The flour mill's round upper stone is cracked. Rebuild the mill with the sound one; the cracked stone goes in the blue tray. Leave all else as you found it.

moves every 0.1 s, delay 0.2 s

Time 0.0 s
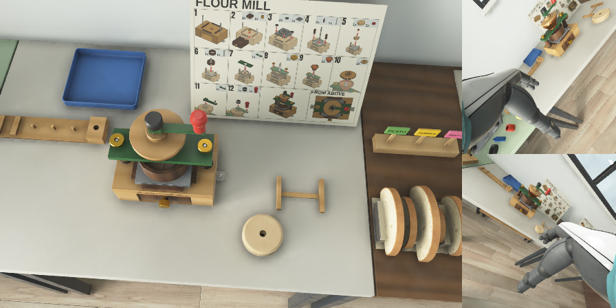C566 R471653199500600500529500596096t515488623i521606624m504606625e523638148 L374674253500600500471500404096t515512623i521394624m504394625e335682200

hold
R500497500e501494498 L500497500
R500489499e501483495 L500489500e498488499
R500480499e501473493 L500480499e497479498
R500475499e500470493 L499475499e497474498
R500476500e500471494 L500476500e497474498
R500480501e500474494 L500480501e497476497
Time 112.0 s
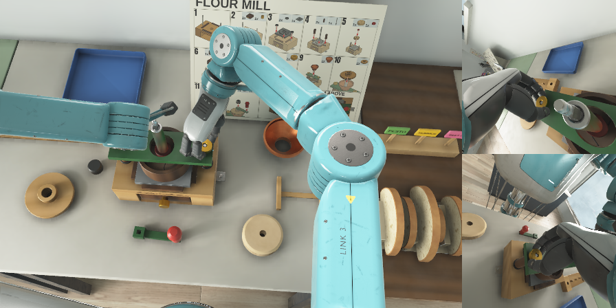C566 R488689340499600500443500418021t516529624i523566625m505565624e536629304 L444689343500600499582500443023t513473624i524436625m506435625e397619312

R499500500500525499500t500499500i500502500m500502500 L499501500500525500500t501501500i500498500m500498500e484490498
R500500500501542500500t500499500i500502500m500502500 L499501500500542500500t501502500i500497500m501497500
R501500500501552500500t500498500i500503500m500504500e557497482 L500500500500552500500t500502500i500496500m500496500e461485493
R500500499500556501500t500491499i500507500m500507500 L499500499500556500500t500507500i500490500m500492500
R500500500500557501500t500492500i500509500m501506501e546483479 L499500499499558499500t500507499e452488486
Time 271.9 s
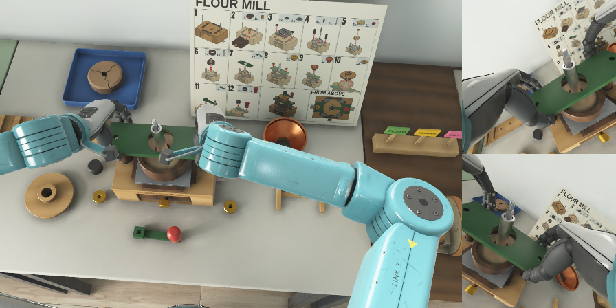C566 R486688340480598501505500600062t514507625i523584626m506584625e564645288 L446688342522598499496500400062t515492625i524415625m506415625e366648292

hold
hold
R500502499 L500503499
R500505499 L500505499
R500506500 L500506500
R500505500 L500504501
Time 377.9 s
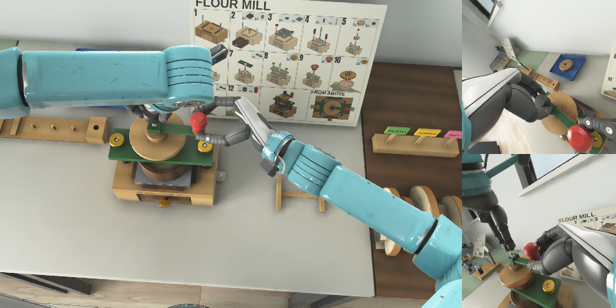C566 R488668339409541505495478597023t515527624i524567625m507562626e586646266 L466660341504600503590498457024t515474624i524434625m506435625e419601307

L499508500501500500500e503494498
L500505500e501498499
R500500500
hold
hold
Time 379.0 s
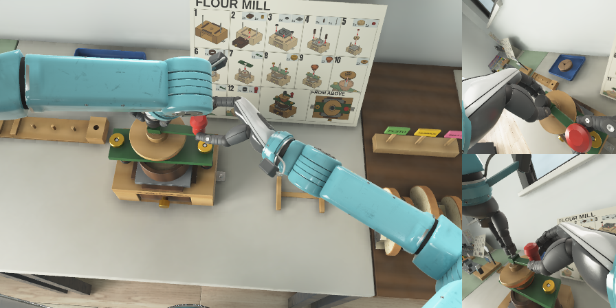C566 R488668339409541505495478597023t515527624i524567625m507562626e586646266 L466663341504600505590499457025t515474624i523435625m507435625e420600307

L499502499
L500501499
L501500498
L502500499
hold
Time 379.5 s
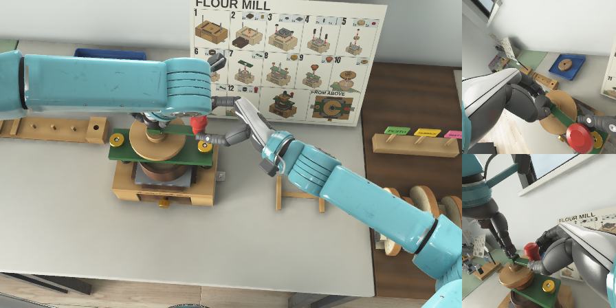C566 R488668339409541505495478597023t515526624i524567625m507562626e586646266 L466664340504600505590498457025t515474624i523435625m507435625e419600307

L502500501
L502500501
L501500501
L500500502
L499500502
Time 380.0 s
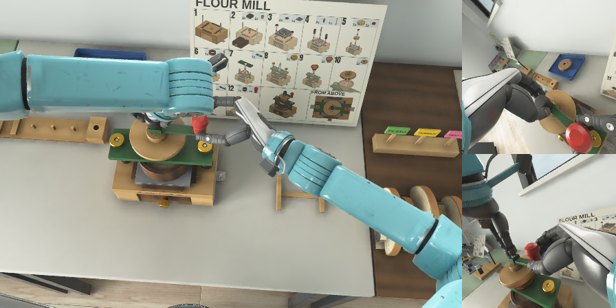C566 R488668339409541505495478597023t515526624i524567625m507562626e586646266 L466664341504600505590499457025t514474624i523435625m507434625e420600307

L498500501
L498500499t502486497
L498500498
L499500498
L500499498
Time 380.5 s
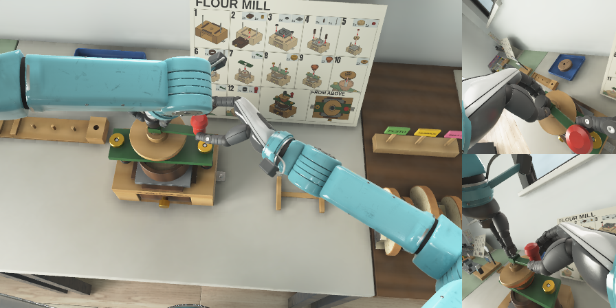C566 R488668339409541505495478597023t515526625i524567625m507562626e586646266 L466664341504600505590498457025t515474624i523435625m507435625e419600307

L501499498
L502500498
L503500499
L503500501
L502500502
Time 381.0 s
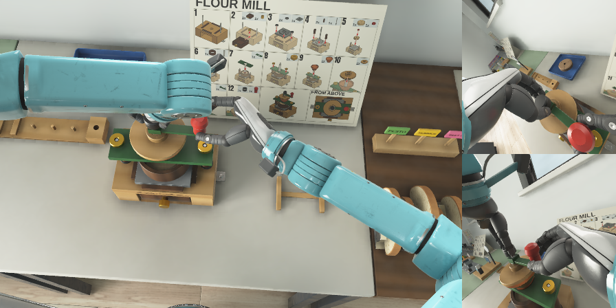C566 R488668339409541505495478597023t515526625i524567625m507562626e586646266 L466664340504600505590499457025t515474624i523434625m507434625e420600307

L501500503
L500500503
L499500502
L498501500
L499501498
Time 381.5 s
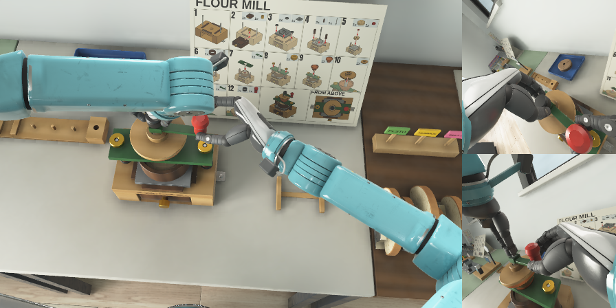C566 R488668339409541505495478597023t515526625i524567625m507562626e586646266 L466664341504600505590498457025t515474624i523434625m507434625e420600307

L500501498
hold
hold
L500503500
L500505500
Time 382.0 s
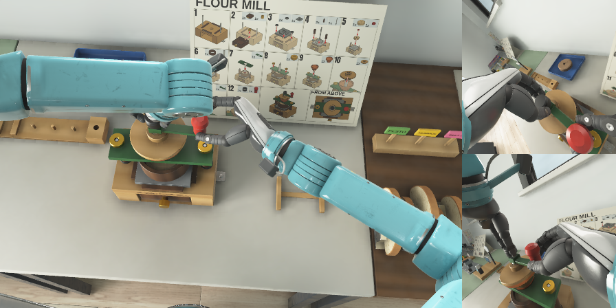C566 R488668339409541505495478597023t515526625i524567625m507562626e586646266 L466664341504600505590498457025t515474624i523434625m507434625e420600307

L500505500
hold
hold
L501500500498518503500t502483495i499510497
L501499501496536505500t502482495m500507498e483490500
L500499501497548504500
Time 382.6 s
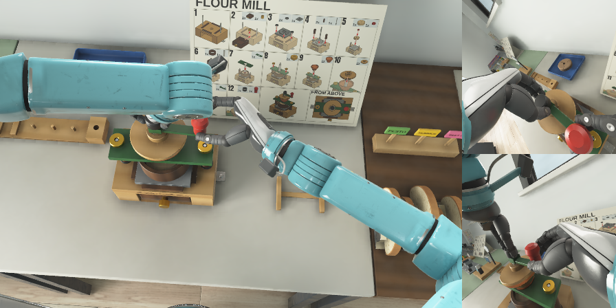C566 R488668339409541505495478597023t515526625i524567625m507562626e586646266 L466665341504600505589499455025t515474624i523434625m507435625e419600307

L499499500499553502500i498510497e460488500
L499500499500556500500
L500500499500556500500e449496497
L500500500500556500500
L500500500500556500500e452505493
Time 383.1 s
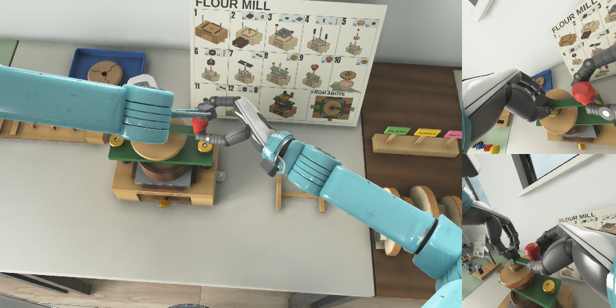C566 R488668339409541505495478597023t515526625i524567625m507562626e586646266 L466665341500600500519501402024t516474624i524434625m507435625e398596307

L500500500499552500500
L499500500499548500500e472504493
L500500501499544499500
L500500501500541499500
L500500501500539499500
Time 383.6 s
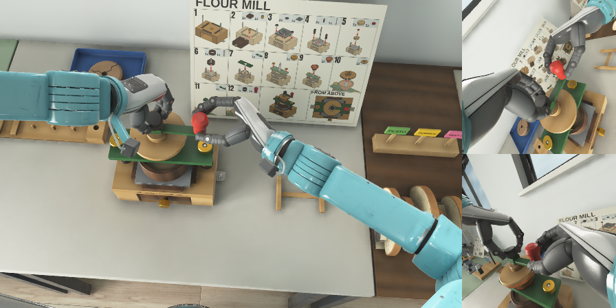C566 R488668339409541505495478597023t515526625i524567625m507562626e586646266 L466665340499600500432500427024t516474624i524435625m507435625e381599303

L500500501501540500500e496537506
L500500501501542500500e504549509
L500500500500546501500t500482495e517545510
L500500500500551501500
L500500500500554500500
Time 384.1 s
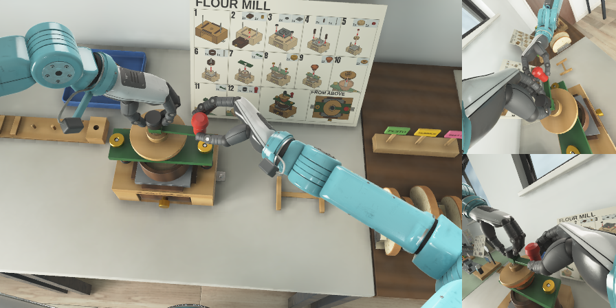C566 R488668339409541505495478597023t515526625i524567625m507562626e586646266 L466665341500600500400500491024t516474624i524435625m507435625e381617306

L500500500500551500500
L500500499501544501500t499487497i499508498m500505499
L501500499501529501500t500495499i500503499m500502499
L500500500501511501500t500501500i500499500m500499500
L499500500501487501500t500501500i500498500e485496500
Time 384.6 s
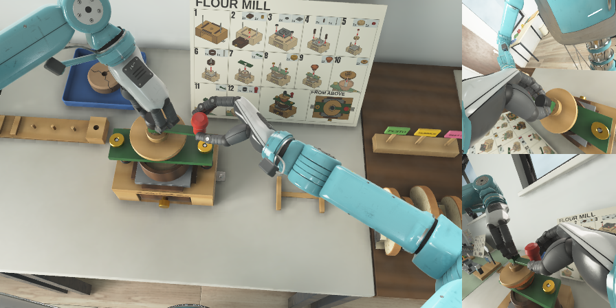C566 R488668339409541505495478597023t515526625i524567625m507562626e586646266 L466665341501600500427501569025t516474624i524435625m507434626e402622311

L499500501500467501500t500501500i500498500m500498500
L499500500500453501500t500502500i500498500m500498500
L500500500500447500500t501505500i500495500m500493500e451492490
L500499500500448499500t500507500i500492500m500490499
L500500499500452499500m500493500e469475489
